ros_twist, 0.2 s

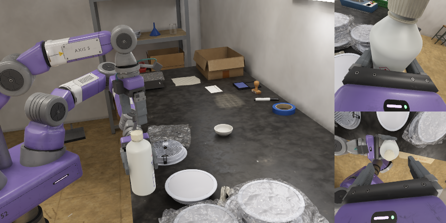R 416 219 328, 0 0 -100, 93 -38 0, 94. L 424 212 152, 73 -61 -31, -64 -77 0, 80. Camera 1027 -397 699, -57 72 -40, 80 59 -8

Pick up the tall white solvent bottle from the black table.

right_twist: {linear: {x: -0.004, y: 0.002, z: -0.075}, angular: {x: 0.00, y: 0.00, z: 0.00}}
right_gripper: {position: 0.055}
left_twist: {linear: {x: 0.000, y: 0.000, z: 0.000}, angular: {x: 0.00, y: 0.00, z: 0.00}}
left_gripper: {position: 0.074}
